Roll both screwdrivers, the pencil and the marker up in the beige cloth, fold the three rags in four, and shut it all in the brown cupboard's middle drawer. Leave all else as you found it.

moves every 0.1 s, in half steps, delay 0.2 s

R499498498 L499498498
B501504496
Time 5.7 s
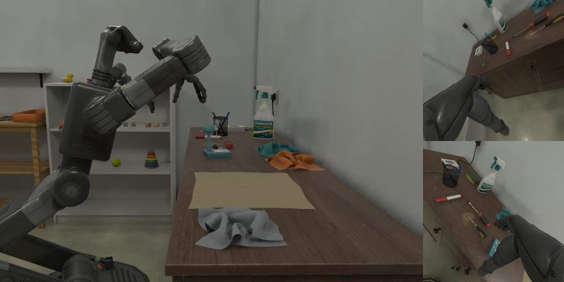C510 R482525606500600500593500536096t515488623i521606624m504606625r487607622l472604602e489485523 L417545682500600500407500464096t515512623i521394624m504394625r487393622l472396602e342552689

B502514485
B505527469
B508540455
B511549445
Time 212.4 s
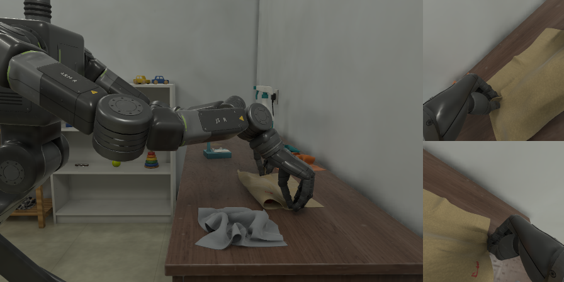C510 R555575443502600500598498483000t514536624i521548625m504545624r488547622l472549610e464524403 L548574509502600500400502506000t515462626i522447626m503450627r487453622l473451610e457538553

Rt503519494i499492497m500497499 Lt502477492i498512496m501508496
Rt503522492i499490496m500497498 Lt502474490i498513494m501509495
Rt503522492 Lt502474490
Ri500489495m501497498 Li499514494
Rt503522492
hold
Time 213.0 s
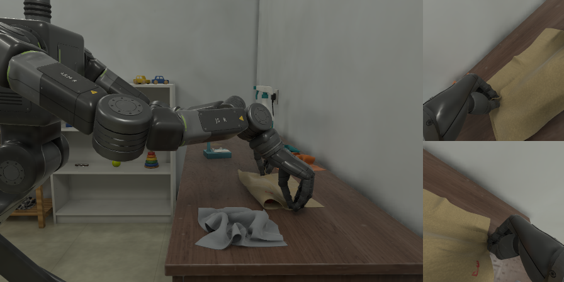C510 R555575443502600500598498483000t514537624i521549625m504545624r488547622l472549610e464524403 L548574509502600499400502506000t515459625i521446626m503452626r487453622l473451610e457538553

hold
hold
hold
Ri497493497
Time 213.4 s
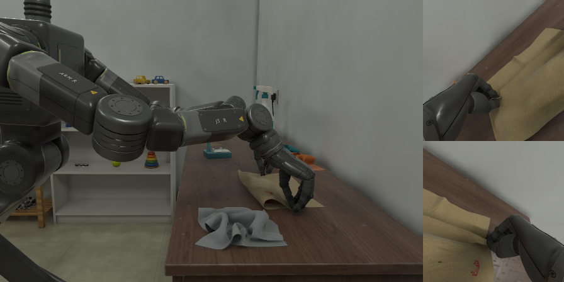C510 R555575443502600500598498483000t513542623i523545624m505547625r488547622l472549610e464525403 L548574509502600500400502506000t515459625i521446626m503452626r487453622l473451610e457538553

hold
R498502499 L498496501
R498500499i498491496 L498494501
R498494499 L498490499
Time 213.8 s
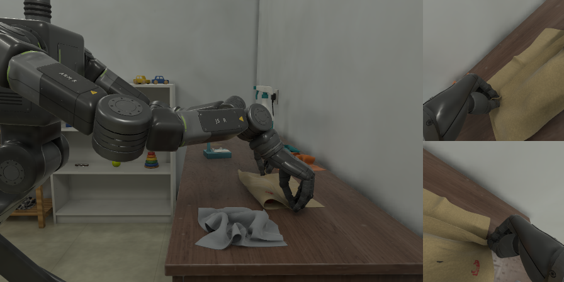C510 R555575443502600500598498483000t513543623i521547624m504548625r488547622l472549610e464525403 L548574509502600500400502506000t515459625i521446626m503452626r487453622l473451610e457538553

R496486501 L498484499
R495478504498500499500 L496478499
R493472504 L494474500
R489470505t505516493 L490474501502498499500
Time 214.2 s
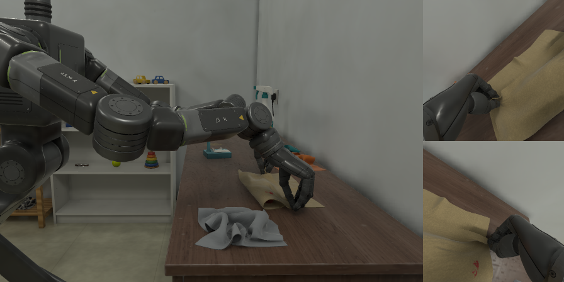C510 R555573443502600499598498483000t512543623i520547625m504548625r488547622l472549610e464524402 L547572509502600500400502506000t515459625i521446626m503452626r487453622l473451610e457538554

R487470504500498500500 L487474499
R487474504500496500500 L485476500
R486478502500496500500 L487478499500498500500
R488482503500496500500 L489482499
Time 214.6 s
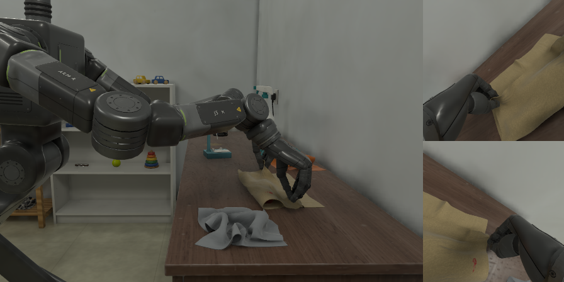C510 R553568444503600499599497484000t512542623i520547625m504548625r488547622l472549610e464523400 L546568509502600500400502505000t515459625i521446626m503452626r487453622l473451610e457537554

R492486502i500492496m500497497r500504500l500503500 L491488498
Rt504511496i500495498m500498498 L494492500
Rt503502499i501501500m499501499
Rt502499500i501502500m500501500
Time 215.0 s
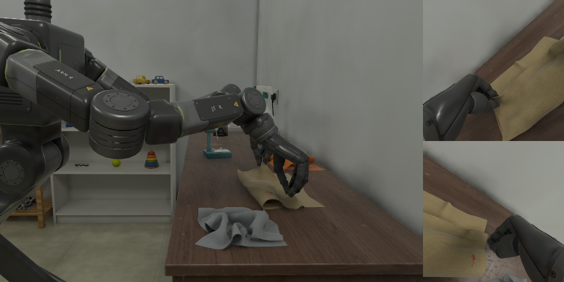C510 R552566444503600499599497485000t512543623i521548625m504549625r488549622l472551609e463522399 L544565509502600500400502504000t515459625i521446626m503452626r487453622l473451610e457537555

Rt502498500i501501500m500501500
hold
hold
R499498502i500501500r500501500l500501500
R500498506500498500500t501493501i500507502m500507501r500508500l499506500
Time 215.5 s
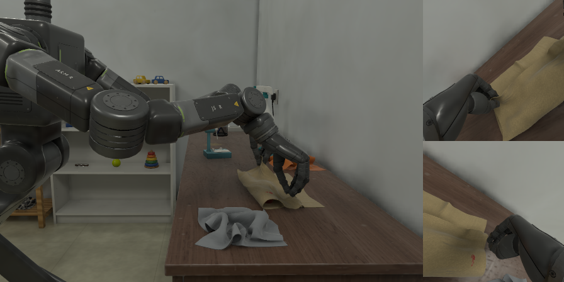C510 R552566444503600499599497485000t513541623i522550625m504551625r488550622l472552610e463522399 L544565509502600500400502504000t515459625i521446626m503452626r487453622l473451610e457537555

R505496509500496500500t501484501i501517502m499515501r500517500l499513501
R508496512500494500500t501480501i500521500m500518500r500520500l500519500
R510496514500494500500l501516499
R510498514500492500500i499509499m501510500r500508500
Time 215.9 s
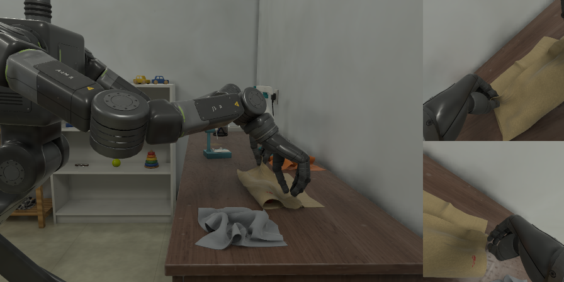C510 R553566445503600499599497488022t514527624i522564627m503564626r487565622l471565610e464522400 L544565509502600500400502504000t515459625i521446626m503452626r487453622l473451610e457537555

R511496516500492500500t500498500m500505500l501505499
R511498518500492500500i499500500
R511498516500492500500l500501500
R510502514500490500500
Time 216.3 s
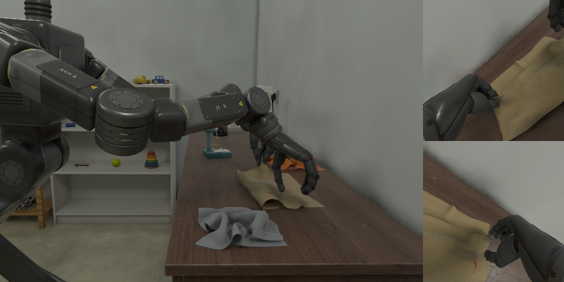C510 R555566448502600499600498492038t515520624i521573626m504573626r487573622l472575609e466521403 L544565509502600500400502504000t515459625i521446626m503452626r487453622l473451610e457537555

R507506510500490500500
R505512509500490500500
R502516506500490500500
R499518504500492500500
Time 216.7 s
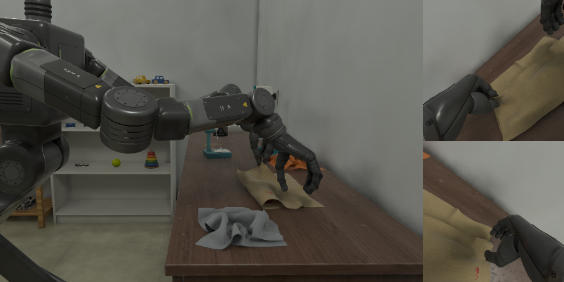C510 R557567450502600500600498499037t515520624i521572626m504573625r487573622l472575609e467521405 L544565509502600500400502504000t515459625i521446626m503452626r487453622l473451610e457537555

R499518502
R498520501500498500500
R498518501
R498514501
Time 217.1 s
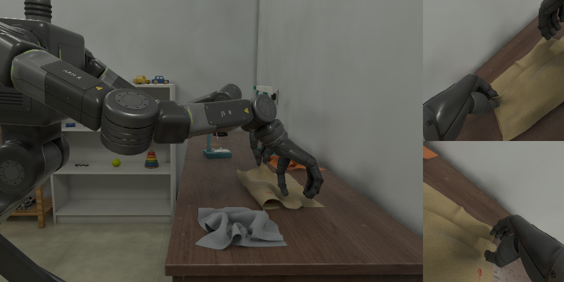C510 R558571451502600500600498503037t515520624i521572626m504573625r487573622l472575609e466523406 L544565509502600500400502504000t515459625i521446626m503452626r487453622l473451610e457537555

R498508501
R498506501
hold
hold
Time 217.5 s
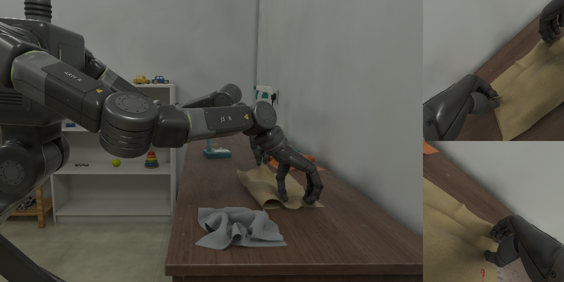C510 R558574451502600500600498503037t515520624i521572626m504573625r487573622l472575609e466524406 L544565509502600500400502504000t515459625i521446626m503452626r487453622l473451610e457537555

hold
R496498501t500502501i500496500m500497500r500497500l500497500
R494498502t500505501i500494500m500495500r500494500l500494500
R492498500t500505500i500494500m500495500
Rt500506500i500494500m500495500r500494500l500495500
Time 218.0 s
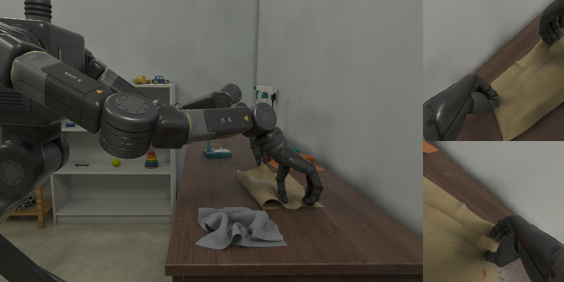C510 R557574451502600500600498503033t515522625i521569626m504570625r487571622l472572609e466524406 L544565509502600500400502504000t515459625i521446626m503452626r487453622l473451610e457537555

R494498500t500506500i500494500m500495500r500494500l500495500
Rt500505500i500494500m500495500r500494500l500495500
R494498502t500506500i500493500m500495500r500494500l501495500
Rt500506500i500493500m500494500r500494500l501495500
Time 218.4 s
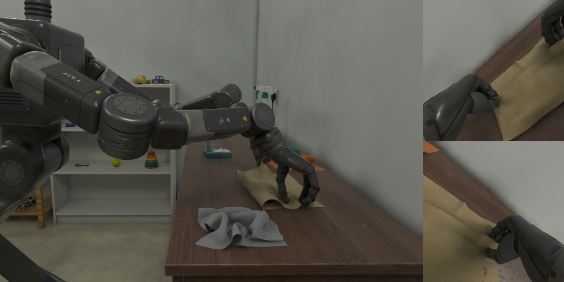C510 R556575451502600500600498503019t515529625i521562626m504564625r487563622l472566609e465524405 L544565509502600500400502504000t515459625i521446626m503452626r487453622l473451610e457537555

R496498499t500506500i500493500m500494500r500494500l500495500
R496498499t500506500i500493500m500494500r500494500l500496500
R494498500t500507500i500493499m500494500r500494500l500496500
Rt500507499i500493498m500494499r500494500l500495500
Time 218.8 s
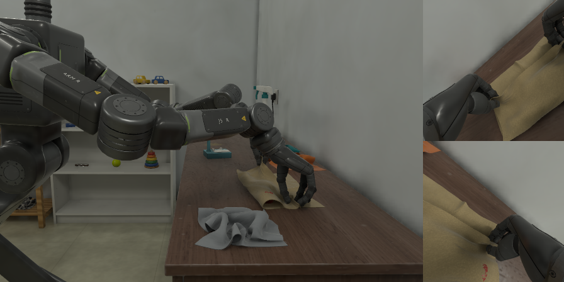C510 R556575451502600500600498503006t515535625i521554626m504557626r487556622l472560609e465524405 L544565509502600500400502504000t515459625i521446626m503452626r487453622l473451610e457537555

Rt500508499i500494498m500494499r500494499
R496498501m500494499r500495499l500495500
R494498502t500504499i500498499m501494500l500495500
R494498500t500508498i499496499m501498499l500494500
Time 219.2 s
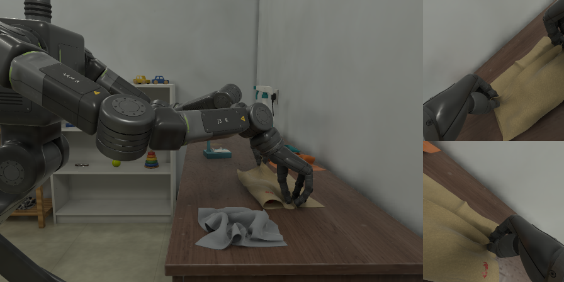C510 R556575451502600500600498503000t515537626i521551626m503552626r487549622l472555609e465525405 L544565509502600500400502504000t515459625i521446626m503452626r487453622l473451610e457537555

R494498500t501513496i499493498m501497498
Rt501517494i499491497m500497497
hold
hold
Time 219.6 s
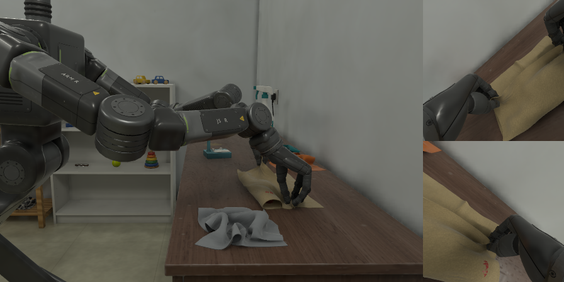C510 R555574451502600500600498503000t515537626i521551626m504552626r487547621l472549609e464525404 L544565509502600500400502504000t515459625i521446626m503452626r487453622l473451610e457537555

hold
hold
hold
hold
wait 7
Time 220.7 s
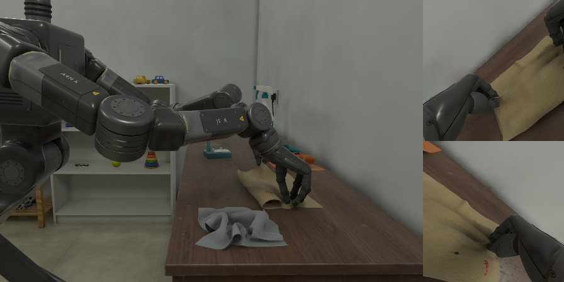C510 R555575451502600500600498503000t515538626i521551626m504551626r487547621l472549609e464525404 L544565509502600500400502504000t515459625i521446626m503452626r487453622l473451610e457537555

Rt502522493i499489496m501494498
Rt502525490i498487495m501494497
hold
Rt502526490m500493497
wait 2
R496494501 L498496501
R494488500e502492493 L496494501
R492478500e501488489 L494490502e502494508
R490468501 L495488504
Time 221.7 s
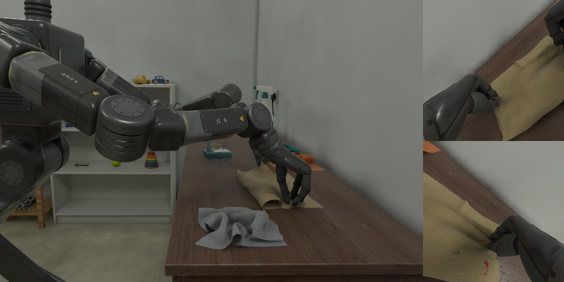C510 R554574451502600500600498503000t514538626i520551626m503551626r487547621l472549609e464524403 L544565509502600500400502504000t515459625i521446626m503452626r487453622l473451610e457537555

R485462500 L492484502
R484458501 L490482503
R480456502502500499500 L487480504498500499500
R478456502 L485480504
